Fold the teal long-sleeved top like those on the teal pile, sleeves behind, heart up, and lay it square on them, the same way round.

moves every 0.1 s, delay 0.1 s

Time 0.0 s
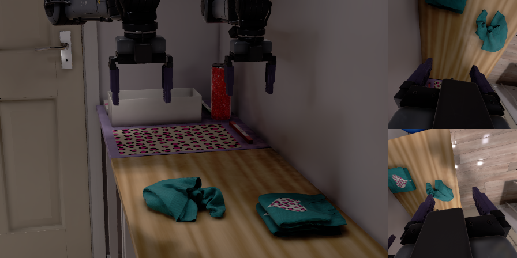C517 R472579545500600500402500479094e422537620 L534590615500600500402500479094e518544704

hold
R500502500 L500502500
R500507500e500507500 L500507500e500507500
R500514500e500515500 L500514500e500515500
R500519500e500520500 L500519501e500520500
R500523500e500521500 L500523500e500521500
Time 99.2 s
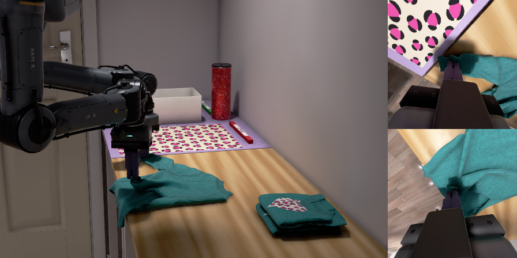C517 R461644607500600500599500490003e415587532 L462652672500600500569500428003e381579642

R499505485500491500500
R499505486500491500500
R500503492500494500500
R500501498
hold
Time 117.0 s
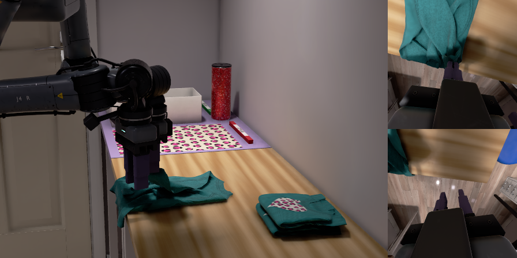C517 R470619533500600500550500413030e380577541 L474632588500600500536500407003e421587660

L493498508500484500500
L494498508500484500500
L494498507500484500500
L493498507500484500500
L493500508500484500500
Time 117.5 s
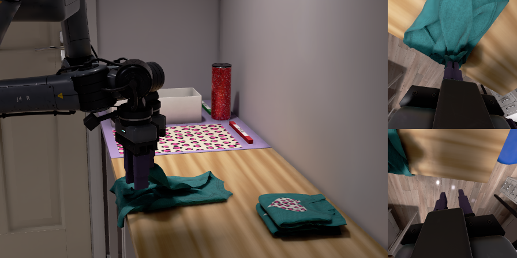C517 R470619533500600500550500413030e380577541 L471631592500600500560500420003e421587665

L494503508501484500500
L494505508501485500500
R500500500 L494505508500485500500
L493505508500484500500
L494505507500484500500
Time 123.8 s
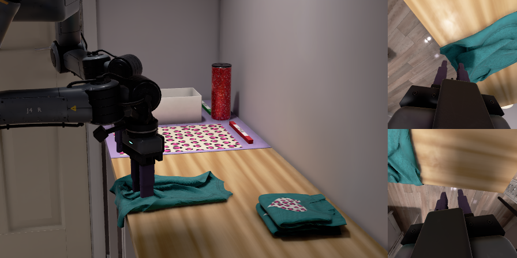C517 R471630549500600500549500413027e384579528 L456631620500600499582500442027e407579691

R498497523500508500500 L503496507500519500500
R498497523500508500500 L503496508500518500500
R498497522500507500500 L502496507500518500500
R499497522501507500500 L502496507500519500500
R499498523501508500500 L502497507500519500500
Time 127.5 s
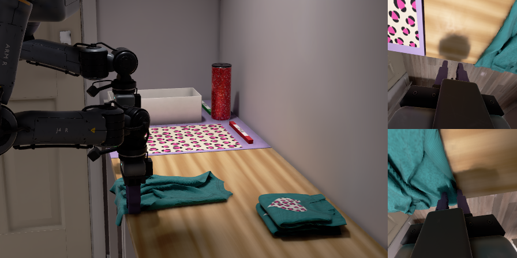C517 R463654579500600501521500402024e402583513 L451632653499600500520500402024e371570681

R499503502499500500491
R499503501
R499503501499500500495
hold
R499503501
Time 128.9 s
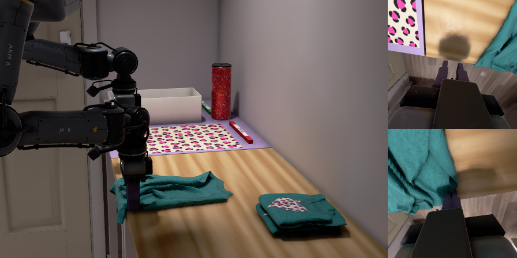C517 R463654580500600499521499402003e404583513 L451632653499600500520500402024e371570681

R500493501495500499500
R502491500495500499500
R501491501496500499500
R500492502495500499500
R500494503493500499500
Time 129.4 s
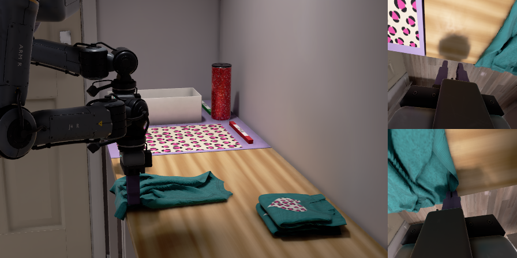C517 R463650581502600491521491403003e411584511 L451632653499600500520500402024e371570681

R500496505491500499500
R500496506490500498500
R500496506490500498500
R500496505489500498500
R500497506489500498500
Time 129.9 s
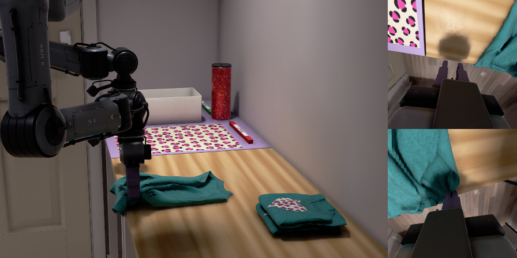C517 R463647583505596474520473406003e424585514 L451632653499600500520500402024e371570681

R500500507489500497500
R499502507489500498500
R499503507489500498500
R499503508489500498500
R499503507490500497500
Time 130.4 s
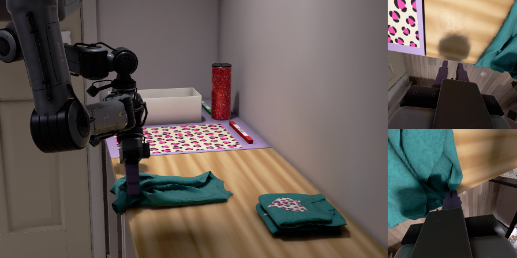C517 R463648587510588454519453414003e435586524 L451632653499600500520500402024e371570681

R499504505491500497500
R500503502494500498500
hold
hold
hold
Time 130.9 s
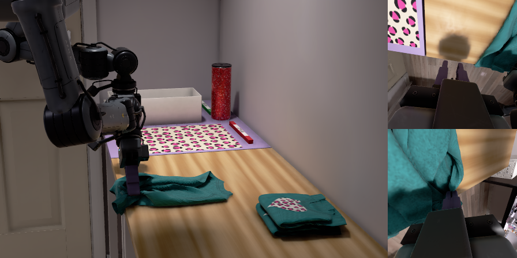C517 R463649589513582444517443420003e439585533 L451632653499600500520500402024e371570681

hold
hold
R499500502502500501500
R499500504503500501519
R499500503
R500499501
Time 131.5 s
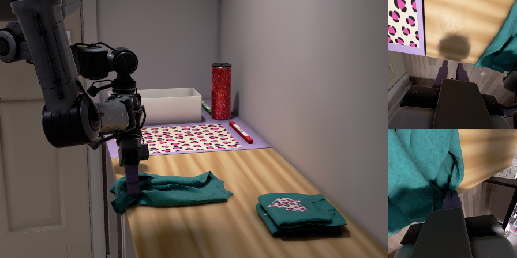C517 R463649590512584447517445418003e438585532 L451632653499600500520500402024e371570681

hold
R500500500
hold
hold
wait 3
R499493503504500501500
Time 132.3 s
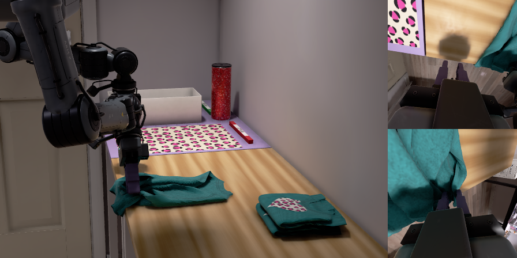C517 R462649590512584446517445418022e438585532 L451632653499600500520500402024e371570681

R499486507507500502500 L500500500500500499503
R498483507508500502500
R499484505508500502503 L500500499500500500500
R502485494510500502500 L501501494
R507486482512500503500 L501502488
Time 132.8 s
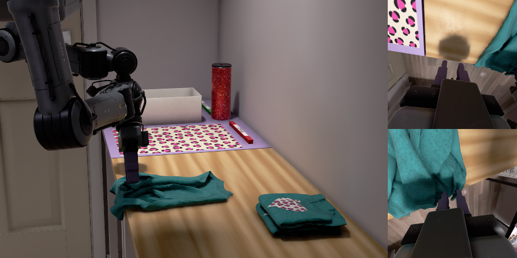C517 R462641593509591459519458411022e435586529 L451632653500600500520500402027e370570681

R509486475513500503500 L501502484
R509486475513500503504 L501501485
R508486477513500503500 L501501486
R508487476512500503500 L501502484
R509492475509500502500 L503504480
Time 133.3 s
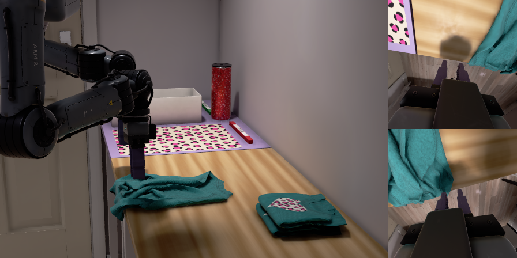C517 R466633580503598483521482404026e421585512 L452633645500600500520500402027e377571688

R510498475507500501503 L504505476
R510500476506500501500 L504505474
R510500476505500501500 L504505474
R510500476505500501500 L503505474
R509500477505500501500 L504505476
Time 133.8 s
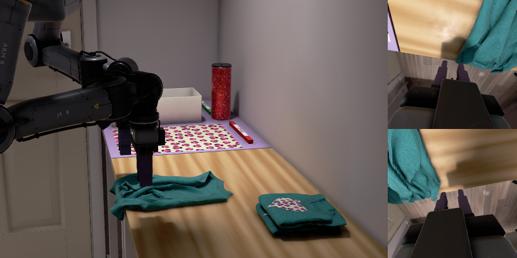C517 R472632566500600496521496402029e402583512 L454636631500600500520500402027e389575691

R505501485503500500500 L502503485
hold
hold
hold
L516499497500500500503
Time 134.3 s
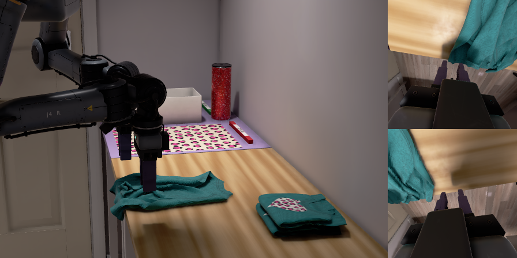C517 R473632561500600500521500402029e394582517 L454637626500600500520500402027e394577690

L531498494500500500506
L538496492
L537497493500500500510
L536497494
L536497494500500500503
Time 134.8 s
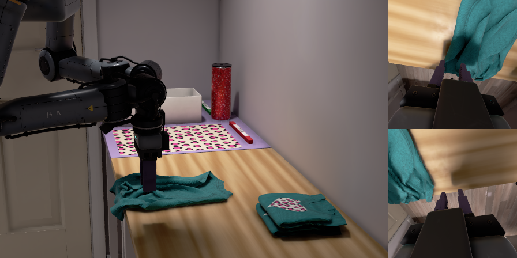C517 R473632561500600500521500402029e394582517 L471636622500600500520500402037e402583680

L536497494
L536498494
L533503493
L531509493
L530511493
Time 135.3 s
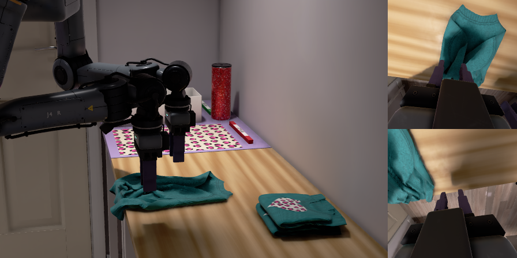C517 R474632561500600500521500402029e394582517 L490636619499600499520500402040e415587667

L530511492
L530511492
L530511493
L530511493
L528511493
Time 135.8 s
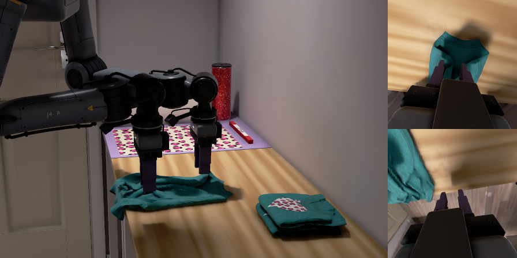C517 R473632561500600500521500402029e394582517 L507642614499600499520500402040e426587654

L517512495
L506514499
L499515501
L499515500
L500515500
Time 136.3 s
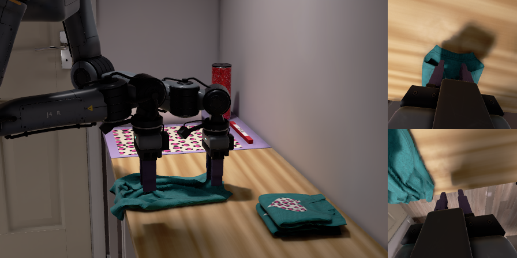C517 R473632561500600500521500402029e394582517 L513650613499600500520500402040e432585647

L500514500
L499508500
hold
L499503500
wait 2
L503503501
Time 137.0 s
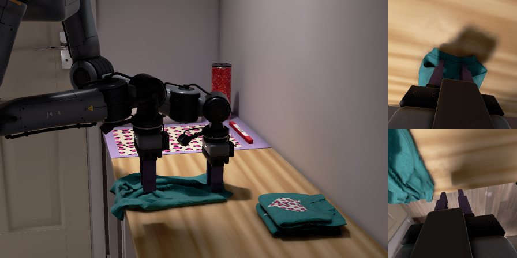C517 R474632561500600500521500402029e394582517 L513654613500600500520500402040e431585645

L506503502
L508503502
L508503503
L509503503
L509503503
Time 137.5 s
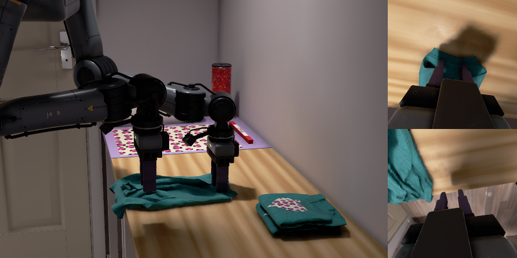C517 R473632561500600500521500402029e394582517 L517654613500600499520500402040e434585644

L508503503
L508503503
L508503503
L508503503
L508503503
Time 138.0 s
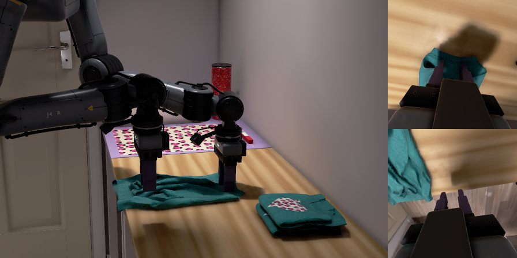C517 R474632561500600500521500402029e394582517 L522654614500600499520500402040e438583642

L508503503
L505503502
hold
hold
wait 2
L499490501500500500497
